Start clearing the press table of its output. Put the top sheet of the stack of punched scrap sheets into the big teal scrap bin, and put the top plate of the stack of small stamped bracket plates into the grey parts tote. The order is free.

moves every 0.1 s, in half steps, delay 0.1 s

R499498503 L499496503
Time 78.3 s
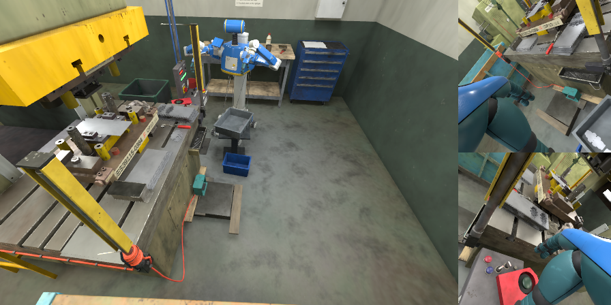C544 R419685744500600500447500415096t515488623i521606624m504606625e388667830 L537668692500600500553500585096t515512623i521394624m504394625e613668737

B498502499
B493506497
R502496503 B485513494
B478519490
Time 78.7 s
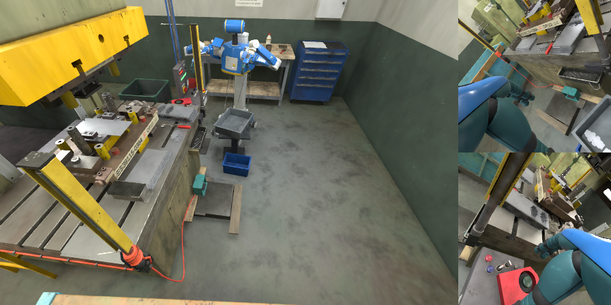C544 R419685746500600500446500416096t515488623i521606624m504606625e390667831 L538668693500600500553499585096t515512623i521394624m504394625e614668738

B471525487
B465531485
L510500501 B459536483
B455540480
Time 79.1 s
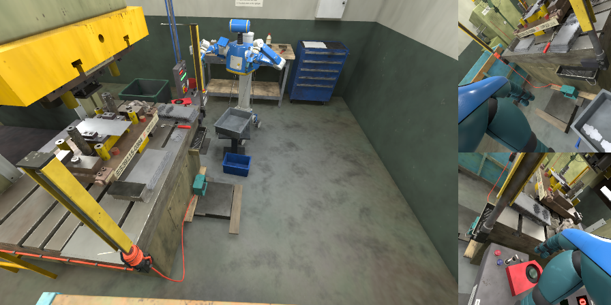C544 R435685756500600500443500418096t515488623i521606624m504606625e409667843 L550668698500600500557500582096t515512623i521394624m504394625e629668739

B451543478
B449546477
B447547477
B446548476
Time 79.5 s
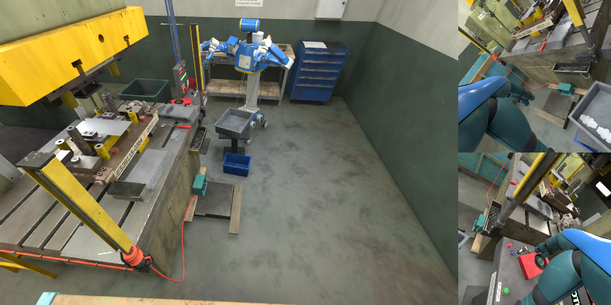C544 R454685768500600500438500421096t515488623i521606624m504606625e430667855 L566668704500600500562500579096t515512623i521394624m504394625e644668740

B448547477
B449545478
B451543479
B455540480
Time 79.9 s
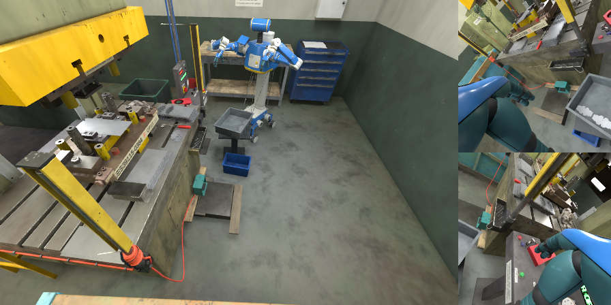C544 R481685782500600500432500426096t515488623i521606624m504606625e466667872 L588668709500600500568500574096t515512623i521394624m504394625e670668740

B459536482
B465531484
B471525487
B478520490
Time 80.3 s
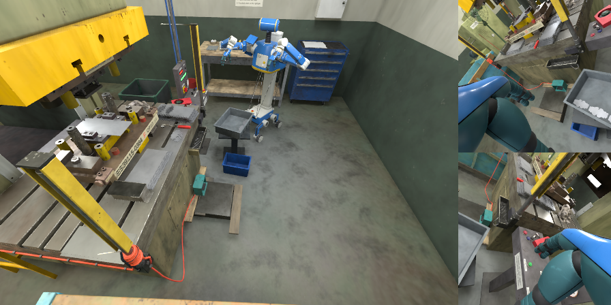C544 R498684790500600500429500430096t515488623i521606624m504606625e487667881 L601668712500600500571500570096t515512623i521394624m504394625e684668739

B485512494
B493506497
B498503498
B498505496
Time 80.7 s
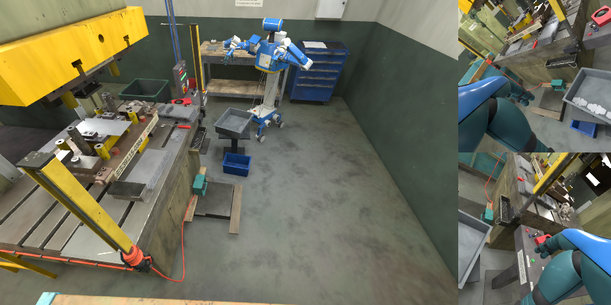C544 R502684792500600500428500431096t515488623i521606624m504606625e492667883 L604668713500600500572500569096t515512623i521394624m504394625e688668738

B496510492
B494515488
B492520485
B490525481
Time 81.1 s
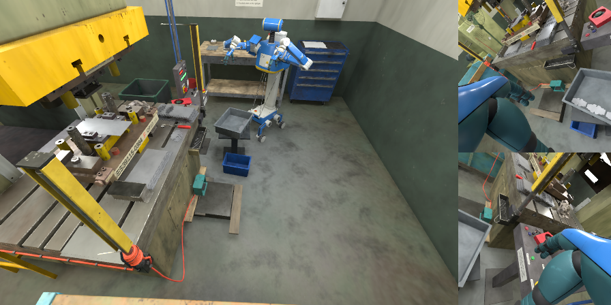C544 R504685794500600500426500433096t515488623i521606624m504606625e499667885 L604668712500600500574500567096t515512623i521394624m504394625e690668734

B488530477
B486534473
B485538471
B483542467
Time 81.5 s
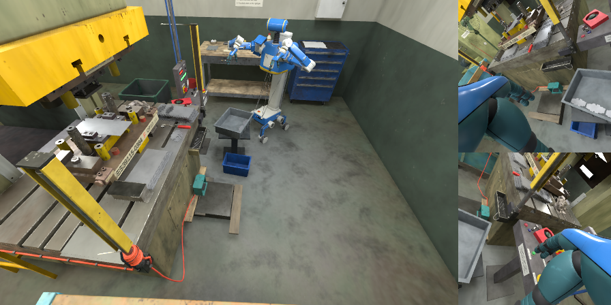C544 R512685796500600500422500438096t515488623i521606624m504606625e510667887 L606668708500600500578500562096t515512623i521394624m504394625e693668726

B482546464
B481550461
B480554458
B478557456
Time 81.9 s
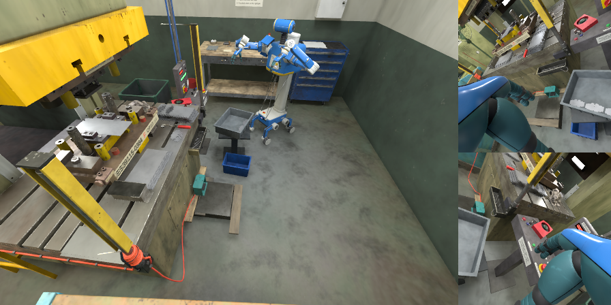C544 R526685801500600500415500448096t515488623i521606624m504606625e538667891 L609668701500600500585500552096t515512623i521394624m504394625e697668707

B477559454
B476563451
B476565450
B475567449
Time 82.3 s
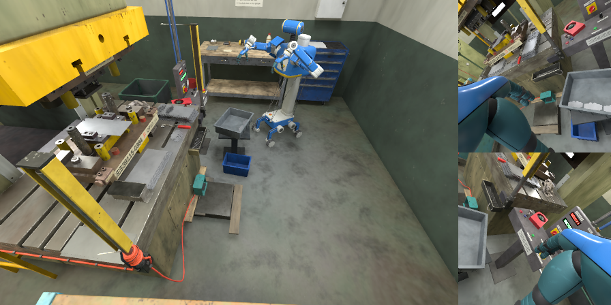C544 R541685803500600500409500459096t515488623i521606624m504606625e560667891 L611668694500600500591500541096t515512623i521394624m504394625e699668691

B474569447
B474571445
B474572444
B473572444
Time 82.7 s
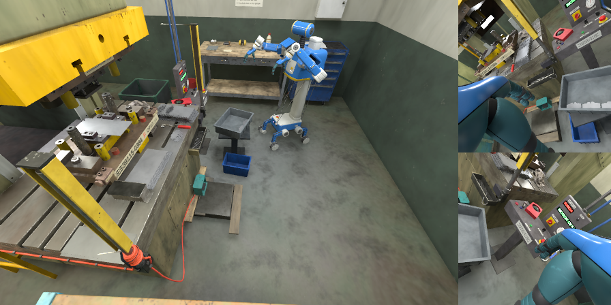C544 R563685802500600500403500476096t515488623i521606624m504606625e600667885 L612668683500600500597500525096t515512623i521394624m504394625e698668662

B473572444
B473573444
B474572444
B474571445
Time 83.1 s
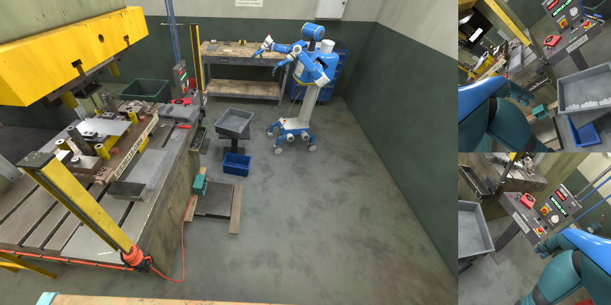C544 R582685798500600500400500492096t515488623i521606624m504606625e633667874 L612668672500600500600500508096t515512623i521394624m504394625e693668638

B474571445
B474569447
B475567448
B475565449
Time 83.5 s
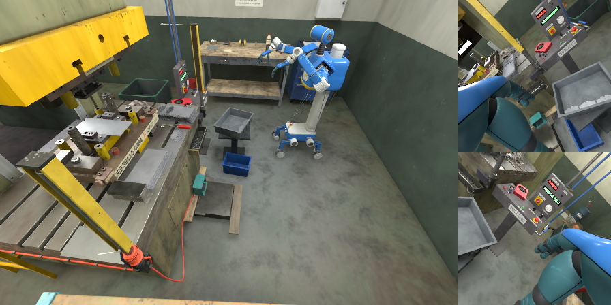C544 R598685793500600500400500506096t515488623i521606624m504606625e655667863 L610668664500600500600500494096t515512623i521394624m504394625e686668622

B476563451
B477561453
B479557456
B479554458
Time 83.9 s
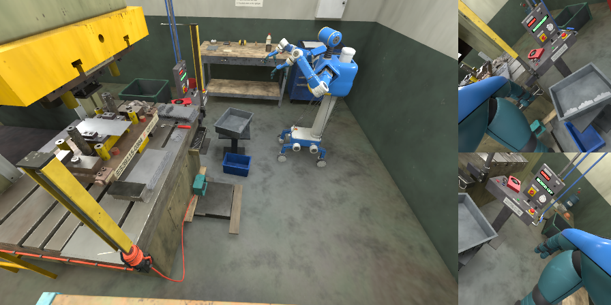C544 R615684784500600500402500521096t515488623i521606624m504606625e685667842 L606668654500600500598500479096t515512623i521394624m504394625e674668599

B480551460
B482547463
B483543466
B485539470
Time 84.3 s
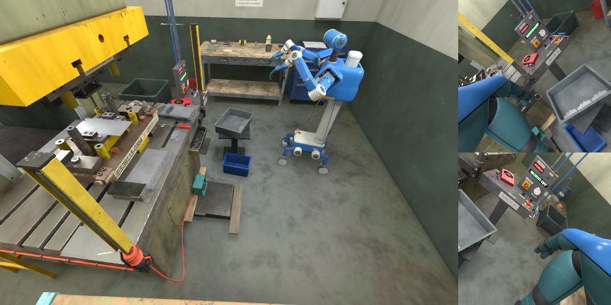C544 R626685776500600500405500532096t515488623i521606624m504606625e702667826 L603668649500600500595500468096t515512623i521394624m504394625e664668586

B487534474
B488529477
B489525480
B492521484
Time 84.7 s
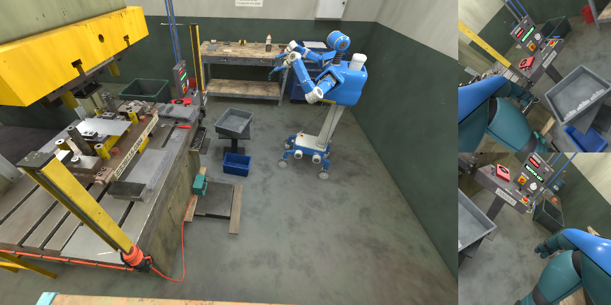C544 R632685771500600500408500538096t515488623i521606624m504606625e712667815 L600668645500600500592500462096t515512623i521394624m504394625e657668578

B494515488
B496510492
B497506496
B499503498
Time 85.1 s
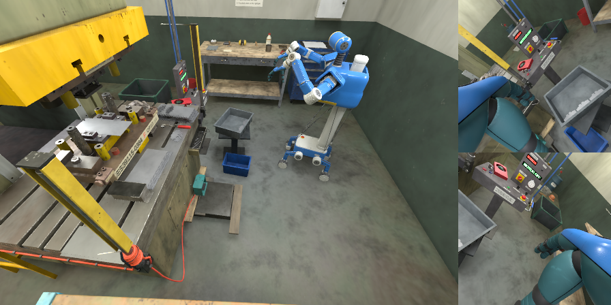C544 R634685768500600500409500541096t515488623i521606624m504606625e716667811 L599668644500600500591500459096t515512623i521394624m504394625e654668575

B498504496
B497508493
B494514490
B493519486
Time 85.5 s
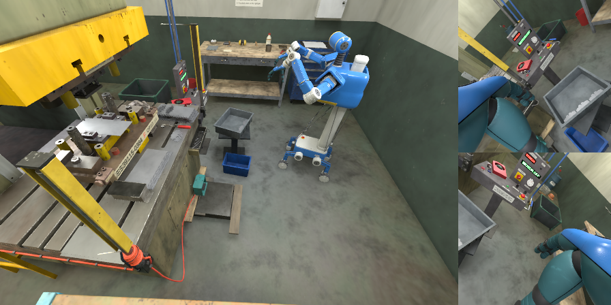C544 R636685768500600500409500543096t515488623i521606624m504606625e718667808 L599668644500600500591500457096t515512623i521394624m504394625e652668573

B491524482
B489528478
B487533474
B486537471
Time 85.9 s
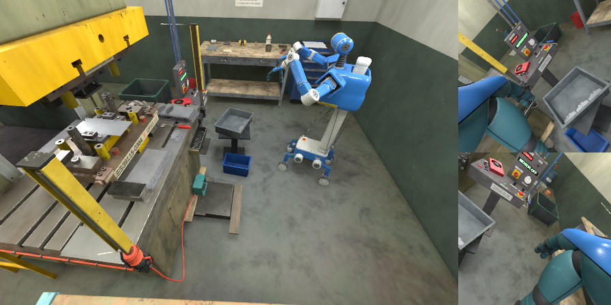C544 R641685762500600500412500548096t515488623i521606624m504606625e725667797 L596668641500600500588500452096t515512623i521394624m504394625e645668567

B484541468
B483544465
B481549462
B480553459
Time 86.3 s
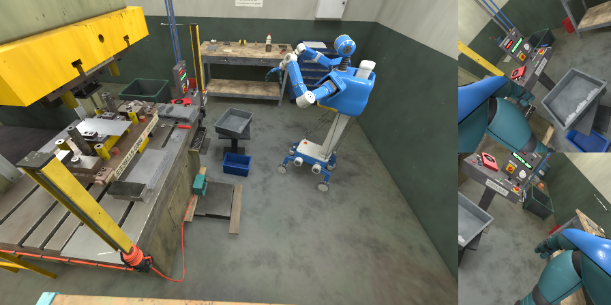C544 R648685754500600500417500556096t515488623i521606624m504606625e733667784 L592668637500600500583500444096t515512623i521394624m504394625e636668561

B479556457
B478559455
B477562452
B477564450
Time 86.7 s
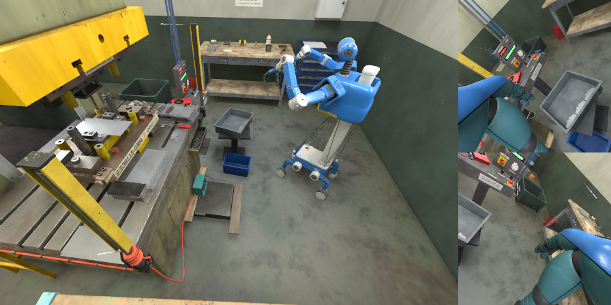C544 R656685741500600500425500566096t515488623i521606624m504606625e744667760 L586668632500600500575500434096t515512623i521394624m504394625e620668551

B476567448
B476568447
B475571445
B474571445
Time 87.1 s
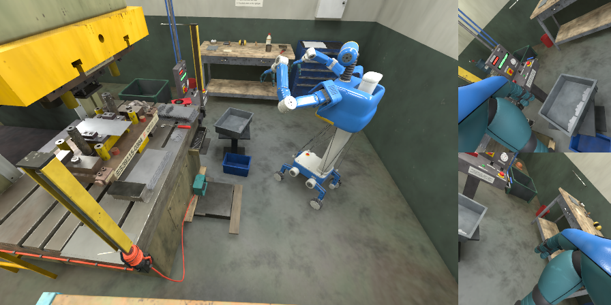C544 R664685722500600500437500578096t515488623i521606624m504606625e755667722 L577668627500600500563500422096t515512623i521394624m504394625e594668540

B474572445
B474573444
B474572444
B474573444
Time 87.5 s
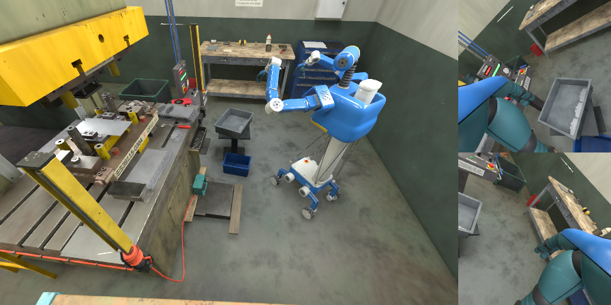C544 R668685705500600500449500586096t515488623i521606624m504606625e758667697 L568668623500600500551500414096t515512623i521394624m504394625e576668536

B474573444
B475571445
B474570445
B475569447
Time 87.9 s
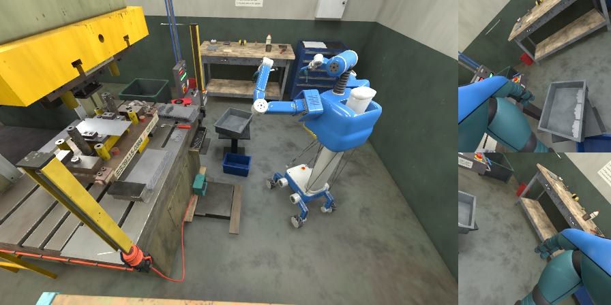C544 R670685683500600500466500594096t515488623i521606624m504606625e757667655 L556668622500600500534500406096t515512623i521394624m504394625e545668534

B476567449
B477565450
B477562451
B478559454
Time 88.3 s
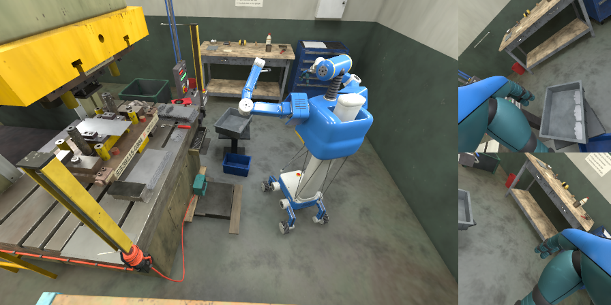C544 R669685668500600500478500598096t515488623i521606624m504606625e752667632 L548668621500600500522500402096t515512623i521394624m504394625e528668536

B479556457
B481553459
B482550461
B482547464
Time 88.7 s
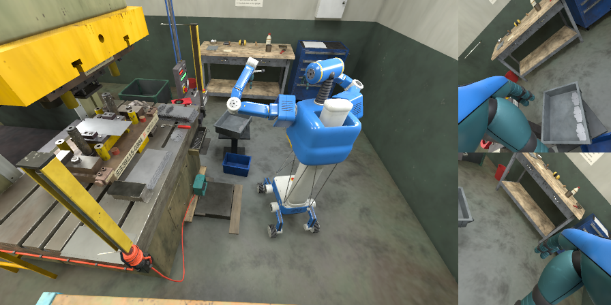C544 R665685651500600500492500600096t515488623i521606624m504606625e741667601 L539668622500600500508500400096t515512623i521394624m504394625e505668542

B484542467
B486537470
B487533474
B488529478
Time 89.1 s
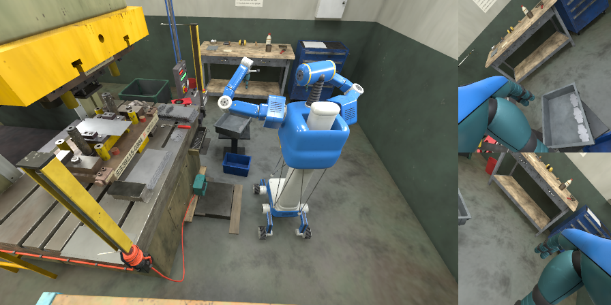C544 R662685641500600500501500600096t515488623i521606624m504606625e733667584 L533668624500600500499500400096t515512623i521394624m504394625e493668546

B490525481
B492520484
B494515488
B496510492
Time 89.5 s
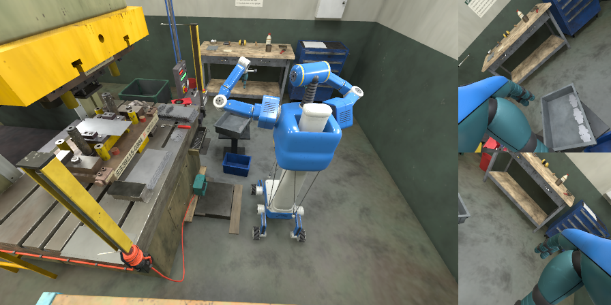C544 R659684636500600500506500600096t515488623i521606624m504606625e728667575 L530668624500600500494500400096t515512623i521394624m504394625e486668549

hold
hold
hold
hold
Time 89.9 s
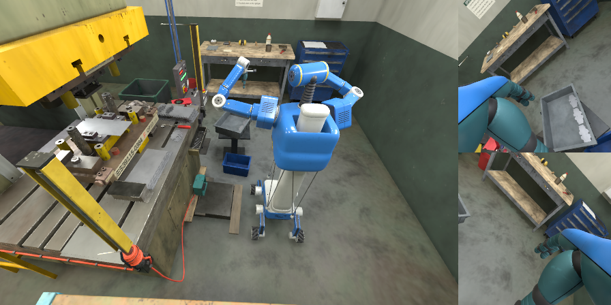C544 R660685636500600500506500600096t515488623i521606624m504606625e728667574 L531668625500600500494500400096t515512623i521394624m504394625e485668550

hold
hold
R499498498
R501508497e498512501 L501508497e500510500
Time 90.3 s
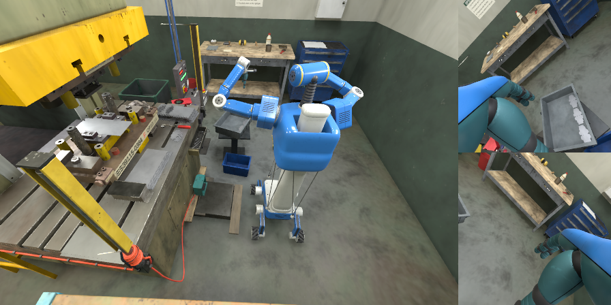C544 R660685636500600500506500600096t515488623i521606624m504606625e727667574 L531668625500600500494500400096t515512623i521394624m504394625e485668549

R503524498e499528503 L503524498e501526502
R503542498e502542499 L503542498e500542500
R502554499e502550499 L503552498e500552500
R501558497e502554499 L501556497e499556498
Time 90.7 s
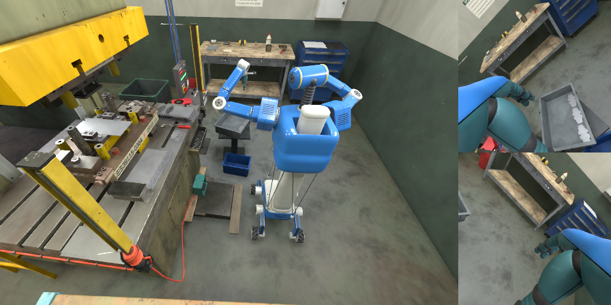C544 R660691636500600500506500600096t515488623i521606624m504606625e727672574 L531674625500600500494500400096t515512623i521394624m504394625e485672549

R501546497e500548500 L501546497e501548502
R502542496e498548501 L501542497e501546502
R503542498e498548501 L502542496e502548503
R503536498e497546502 L502536496e503544505
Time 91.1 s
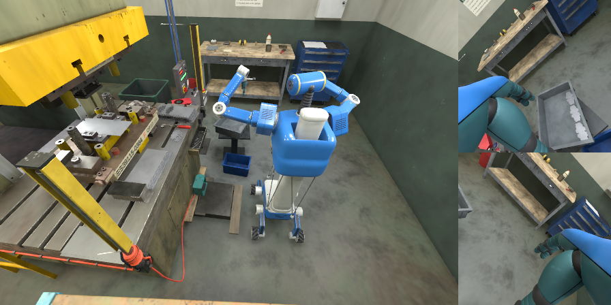C544 R660701635500600500506500600096t515488623i521606624m504606625e728681574 L531684625500600500494500400096t515512623i521394624m504394625e485682549

R502520499e497528502 L502520499e502530508
L501504497e501508502
Le501498502
hold
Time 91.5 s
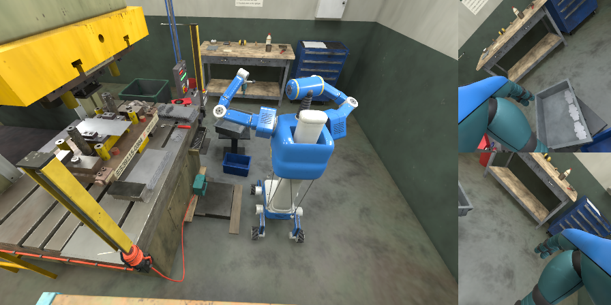C544 R660705636500600500506500600096t515488623i521606624m504606625e727687574 L531688625500600500494500400096t515512623i521394624m504394625e485688549

hold
hold
B502501499
B510507494
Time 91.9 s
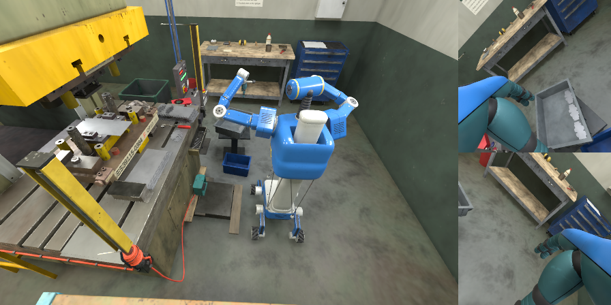C544 R660705636500600500506500600096t515488623i521606624m504606625e728687574 L531688625500600500494500400096t515512623i521394624m504394625e485688549

B521514487
B528519483
B526518484
B515510491
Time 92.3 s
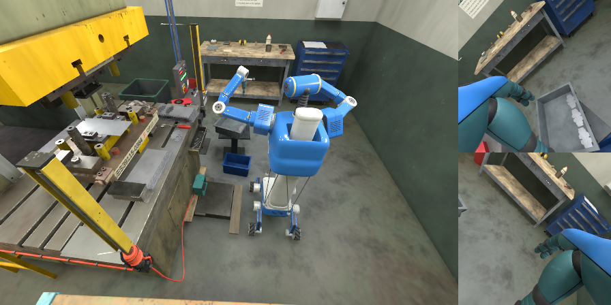C544 R661705643500600500510500599096t515488623i521606624m504606625e726687578 L531688637500600500490500401096t515512623i521394624m504394625e483688561

hold
R509488480
hold
hold
